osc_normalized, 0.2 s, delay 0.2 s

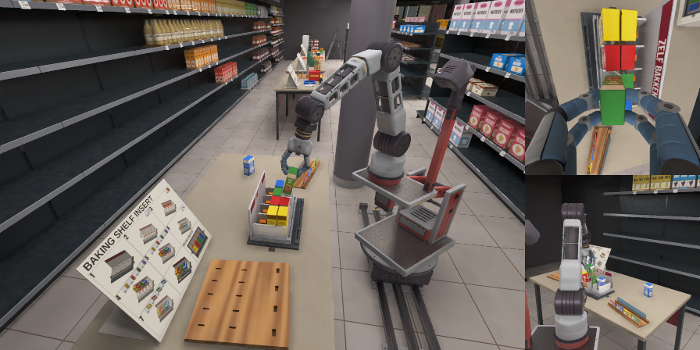R 862 -9 230, 17 -13 -98, 75 -63 21, 29, tips 18 -22 146, 18 23 146, -18 23 146, -18 -23 146. Base. Camera 1408 766 747, -41 -77 -49, -87 48 -4

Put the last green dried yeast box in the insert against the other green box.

[0.002, 0.001, -0.067, 0.000, 0.000, 0.000, 0.77, 0.000, 0.000, 0.000, 0.000, 0.000, 0.000, 0.000, 0.000, 0.000, 0.000, 0.000, 0.000, 0.000, 0.000, 0.000]
